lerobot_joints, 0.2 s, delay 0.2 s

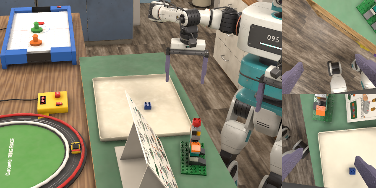R joints 100 55 -80 114 103 -104 29, 396 -237 250, 0 0 -100, 54 -84 0, 128. L joints 107 39 -89 108 -74 97 -111, 414 151 253, 0 0 -100, 0 -100 0, 128. Torso joints 330. Base. Camera 1664 483 1042, -69 -51 -51, -60 80 2
{"right_j1.pos": 100.0, "right_j2.pos": 54.7, "right_j3.pos": -80.1, "right_j4.pos": 114.2, "right_j5.pos": 103.0, "right_j6.pos": -104.1, "right_j7.pos": 29.1, "right_grip.pos": 100, "left_j1.pos": 107.4, "left_j2.pos": 39.4, "left_j3.pos": -89.4, "left_j4.pos": 107.6, "left_j5.pos": -73.6, "left_j6.pos": 96.9, "left_j7.pos": -110.6, "left_grip.pos": 100, "t1.pos": 329.5, "forward.pos": 0.0, "left.pos": 0.0, "turn_left.pos": 0.0}

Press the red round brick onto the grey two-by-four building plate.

{"done": true}
